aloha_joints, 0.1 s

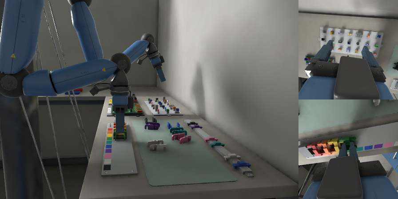R joints -16 -20 126 0 -106 10, 299 -153 39, 0 0 -100, 11 -99 0, 12. L joints 23 8 122 0 -105 -23, 492 391 182, 39 16 -91, 3 -99 -16, 94. Torso joints 761. Base. Camera 368 -916 278, 4 98 -17, 100 -4 2
[0.403, 0.139, 2.130, 0.001, -1.835, -0.402, 1.00, -0.280, -0.342, 2.195, 0.000, -1.856, 0.170, 0.13, 0.761, 0.000, 0.000, 0.000]

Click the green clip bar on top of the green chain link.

[0.404, 0.137, 2.132, 0.001, -1.834, -0.403, 1.00, -0.282, -0.344, 2.202, -0.001, -1.858, 0.172, 0.23, 0.761, 0.000, 0.000, 0.000]
